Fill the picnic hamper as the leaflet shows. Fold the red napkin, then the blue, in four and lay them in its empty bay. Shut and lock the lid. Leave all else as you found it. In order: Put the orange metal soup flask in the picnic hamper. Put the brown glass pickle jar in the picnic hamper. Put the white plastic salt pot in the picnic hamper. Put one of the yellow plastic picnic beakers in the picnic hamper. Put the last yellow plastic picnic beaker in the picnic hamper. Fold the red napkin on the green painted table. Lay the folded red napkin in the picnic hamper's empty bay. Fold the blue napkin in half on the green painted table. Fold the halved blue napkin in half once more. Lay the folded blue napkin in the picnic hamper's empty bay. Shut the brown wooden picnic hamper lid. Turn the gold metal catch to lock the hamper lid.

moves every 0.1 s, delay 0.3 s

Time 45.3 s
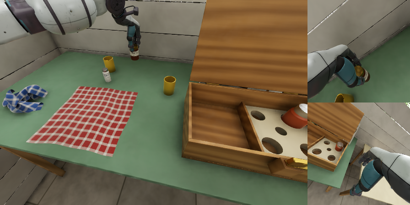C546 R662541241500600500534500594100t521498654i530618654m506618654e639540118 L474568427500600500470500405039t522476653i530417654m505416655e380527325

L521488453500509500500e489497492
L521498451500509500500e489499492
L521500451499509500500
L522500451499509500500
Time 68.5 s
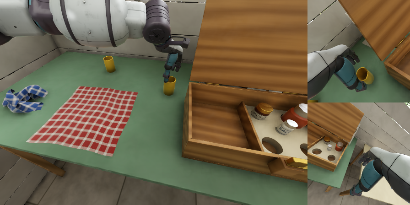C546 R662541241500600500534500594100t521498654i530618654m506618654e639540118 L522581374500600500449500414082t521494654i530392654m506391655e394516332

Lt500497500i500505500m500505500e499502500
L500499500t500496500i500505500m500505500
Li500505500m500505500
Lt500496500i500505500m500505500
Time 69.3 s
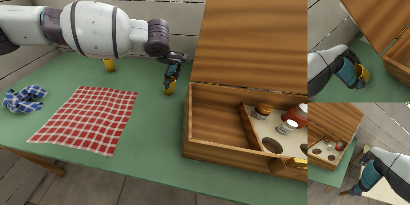C546 R662541241500600500534500594100t521498654i530618654m506618654e639540118 L523591374500600500449500414060t521485653i530406654m506404655e395522333

Lt500500499i500504500m500505500
Lt500496500i500501500m500501500
Lt500489499i500504499m500502499
Lt501481498i500507498m500503498
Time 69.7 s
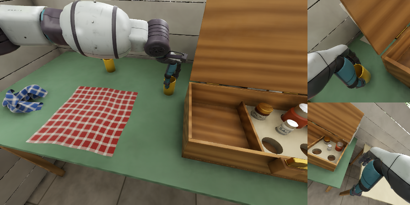C546 R662541241500600500534500594100t521498654i530618654m506618654e639540118 L523591374500600500449500414052t521482654i530410655m506409655e395522333

Li500509498m500505498
Lt501482497i500511498m500508498
hold
L500498500
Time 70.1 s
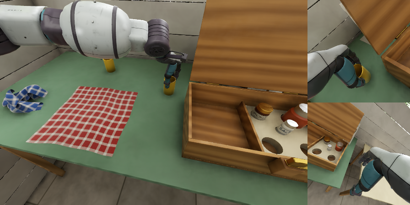C546 R662541241500600500534500594100t521498654i530618654m506618654e639540118 L523591374500600500449500414050t522480653i530410654m506409654e395522333

L500488500i499511498
L500475500
L500460500e498481496
L500451499e499475495
L501447497500501500500e497475494
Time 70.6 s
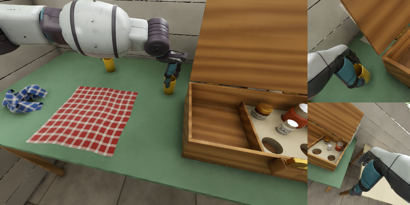C546 R662541241500600500534500594100t521498654i530618654m506618654e639540118 L523589374500600500449500414049t522480653i530411654m505410654e395521333

L500449492500502500500e498478494
L499456479e496480493
L498466465500501500500e494482492
L499480455500501500500e495486493
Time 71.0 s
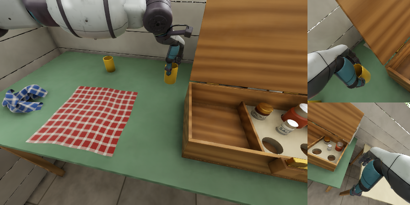C546 R662541241500600500534500594100t521498654i530618654m506618654e639540118 L523570373500600500449500414049t522480653i530411654m505410654e394512331

L500491449499502500500e495489494
L506498448e504489498
L514499450499501501500
L525500455500501501500
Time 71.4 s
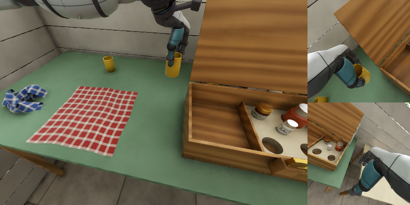C546 R662541241500600500534500594100t521498654i530618654m506618654e639540118 L522555360501600501447501415049t522480653i530411654m505410654e392504327

L535500460500502500500
L542501468e549485513
L546501474499501501500e553484513
L548500477499501501500e556486511
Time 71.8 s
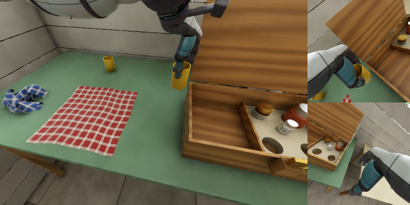C546 R662540241500600500534500594100t521498654i530618654m506618654e639540118 L528554339500600501446501416049t522480653i530411654m505410654e397500328

L549500478499502500500e556489508
L549500478t500483497m501507498e555489505
L549500478500501499500
L549499478
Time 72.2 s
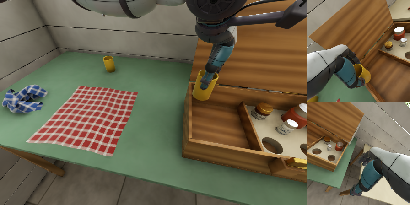C546 R662541241500600500534500594100t521498654i530618654m506618654e639540118 L546554327499600500444500417049t522480653i530411654m505410654e419494334

L548500479500501499500e554495498
L548500479e554493494
L548500478501502499500e553495492
L549500477e551497491
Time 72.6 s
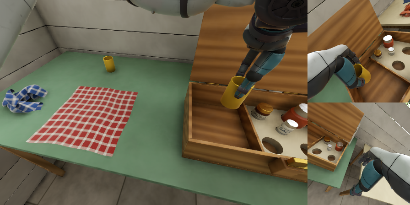C546 R662541241500600500534500594100t521498654i530618654m506618654e639540118 L568554317499600499443499418049t521480653i530411654m506410654e443490335

L549499478500501499500e551499489
L549499479500501499500e550500487
L548500479e549501485
L548500478500502499500e549512487
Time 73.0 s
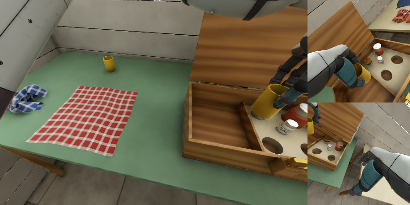C546 R662541241500600500534500594100t521498654i530618654m506618654e639540118 L586554309499600500441500419049t521480653i530411654m506410654e466488332

L548500478e549521488
L548503479e548518484
L547506480501501499500
L538516483
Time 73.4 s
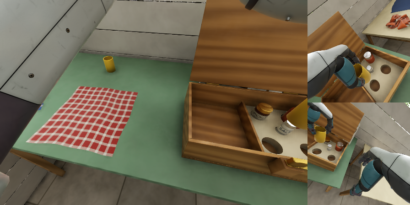C546 R662541241500600500534500594100t521498654i530618654m506618654e639540118 L609554298500600499440499420049t521480653i530411654m506410654e488490327

L526527488
L513536495e515518497
L504537499500501499500e507524504
L500524500e502521506
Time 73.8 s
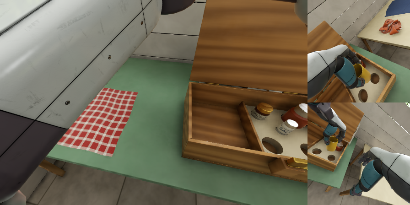C546 R662541241500600500534500594100t521498654i530618654m506618654e639540118 L629558290499600499439499421049t521480653i530411654m506410654e507496319

hold
hold
hold
hold
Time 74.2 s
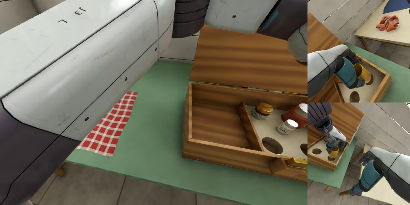C546 R662541241500600500534500594100t521498654i530618654m506618654e639540118 L632571288500600499438499421049t521480653i530411654m506410654e512505319

L500500501
hold
L500500501
hold
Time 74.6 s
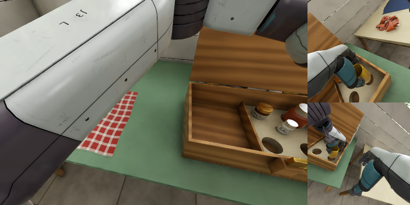C546 R662541241500600500534500594100t521498654i530618654m506618654e639540118 L632571288500600500438500421049t521480653i530411654m506410654e512506319

hold
hold
L499509500
L499519500e503520504
L499522500e503530507
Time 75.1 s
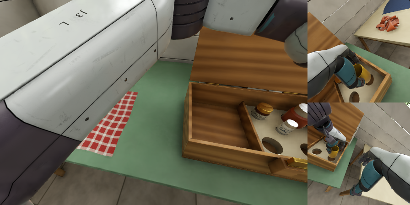C546 R662541241500600500534500594100t521498654i530618654m506618654e639540118 L632571288500600500438500421049t521480653i530411654m506410654e512506319

L500519500e501524505
L500516500e502520503
L500514499e501519503
L500514499e502519502
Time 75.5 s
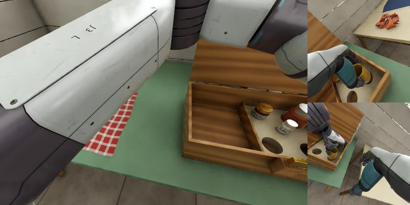C546 R662541241500600500534500594100t521498654i530618654m506618654e639540118 L632577288500600500438500421049t521480653i530411654m506410654e512513321

L500513500e501518502
L499514500e502517501
L499513500e502510500
L500508500e501505500
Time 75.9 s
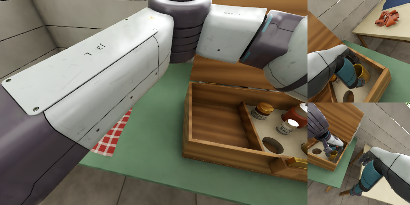C546 R662540241500600500534500594100t521498654i530618654m506618654e639540118 L632583288500600500438500421049t521480653i530411654m506410654e513521322

hold
hold
hold
L500500500t500487499i500508499m500505499
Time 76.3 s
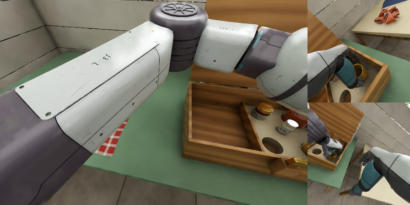C546 R662541241500600500534500594100t521498654i530618654m506618654e639540118 L632588288500600500438500421049t521480653i530411654m506410654e513526323

L500499500t500496500i500503500m500502500
Lt500501500i500499500m500499500
L500498500
L499496499i500499500m500499500
L499493499t500501500i500499500m500499500
L498483498t500503500i500497500m500497500
L497471498500499500500t500506500i500490500m500491500e500484498
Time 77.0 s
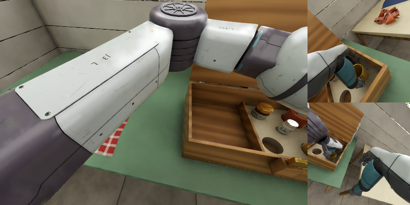C546 R662540241500600500534500594100t521498654i530618654m506618654e639540118 L632588288500600500438500421053t521482653i530409654m505408655e513525323

L494460500500497500500t500508500i500488500m500489500e496476499
L488456504500496500500t500509500i500488500m500488500e492474501
L473469510500496500500t500509500i500490500m500490500e479481510
L458487517500496501500t500505500
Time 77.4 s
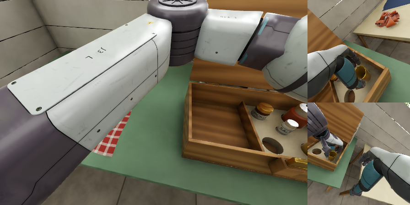C546 R662540241500600500534500594100t521498654i530618654m506618654e639540118 L631579287500600500439500421064t521486653i530403655m505402655e512522323

L450497521500496501500t500501500
L448500521500496501500e455500523
L449501520499496501500e455499520
L449501519499496501500e454499518
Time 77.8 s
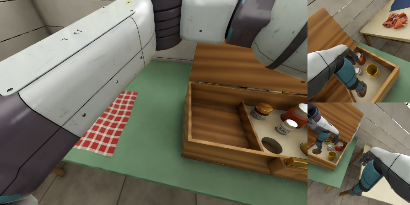C546 R662541241500600501534499594100t521498654i530618654m506618654e639540118 L618568293501600500444501417085t521496653i530391655m505390655e503515327

L449501520500496501500e453499516
L448502520500496501500e452501514
L449501521500496501500e451501512
L449501520499496501500e451501509
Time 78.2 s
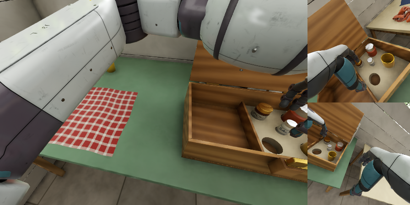C546 R662541241500600501534500594100t521498654i530618654m506618654e639540118 L596567301501600500449501414084t521495653i530390655m505390655e484514336

L449502520499496502500e448502508
L449501520500496502500e449501505
L449501520500495501500e447503503
L449501521499495501500e446504500
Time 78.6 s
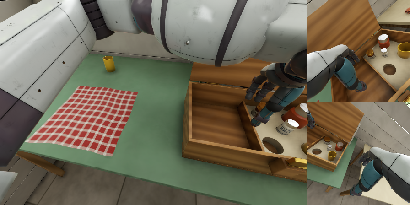C546 R662540241500600501534499594100t521498654i530618654m506618654e639540118 L574567309501600500454501411084t521495653i530390655m505390655e462515341

L450500523499496501500e443502497
L450501523500496501500
L451501524500496501500
L453501526500496501500e445506489
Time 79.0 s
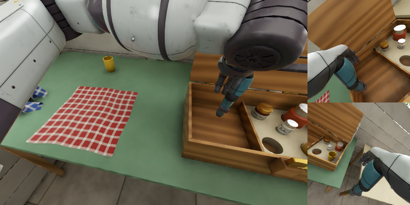C546 R662541241500600501534499594100t521498654i530618654m506618654e639540118 L552568318501600500460500408084t521495653i530390655m505390655e439516343

L454500528500496501500e444504486
L454499528500496500500e446504482
Re501500502 L454500530500495500500
L456500531500495500500
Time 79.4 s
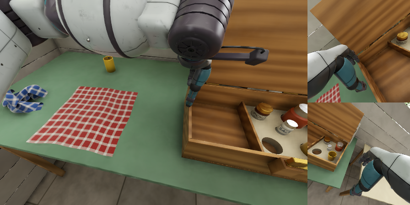C546 R662541241500600501534499594100t521498654i530618654m506618654e639540118 L532568329500600500465500406084t521495653i530390655m505390655e414519339

L457502532500496501500e454507478
Re500499500 L458499534500496501500
L458500535500496500500
L459502536500496500500e467509478
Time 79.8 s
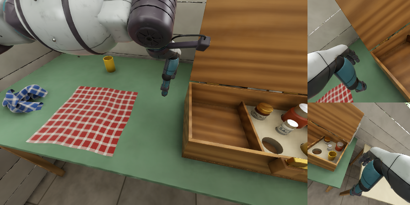C546 R662541241500600501534499594100t521498654i530618654m506618654e639540118 L512568342501600500472500404084t521495653i530390655m505390655e392523331

L461499538501496500500e470503478
L462500538500496500500e475503480
L463499540500495500500
L464502540500496500500
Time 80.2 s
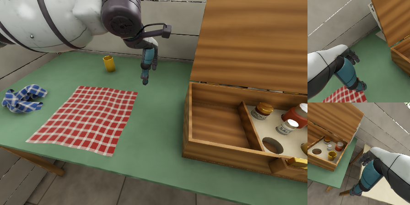C546 R662540241500600500534500594100t521498654i530618654m506618654e639540118 L495568357500600499477500403084t521495653i530390655m505390655e375525321

L465501541501496500500
L465500541501496500500e488502489
L464500540501496500500e490502490
L464499540501496500500e492502492
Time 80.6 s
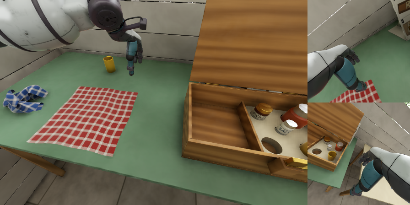C546 R662541241500600501534500594100t521498654i530618654m506618654e639540118 L479569375500600499483499401084t521495653i530390655m505390655e365528314

L464499541501495500500e494502494
L464501541501495501500e497502497
L465500541501496500500e498501498
L465500541501496500500e499501499
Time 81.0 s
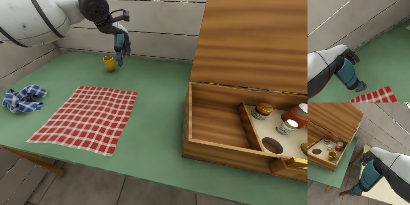C546 R662540241500600501534500594100t521498654i530618654m506618654e639540118 L463568392500600499489499401084t521495653i530390655m505390655e360528309

L465500541501496500500e501501501
L465500541501496500500e503501503
L466504540501496501500e504502504
L468509537501496501500e505502505
